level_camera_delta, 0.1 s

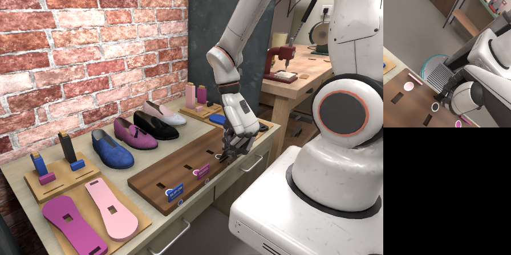R 124 422 631, -31 94 14, 72 32 -61, 0, tips 21 57 176, 34 78 178, 10 77 178, -14 61 79, -31 60 72. Base. Camera 495, 0 48 88, 100 0 0

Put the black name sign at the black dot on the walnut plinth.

R502503500499499499500t500518493i498491497m498489495r500500500l501500500 B500500500
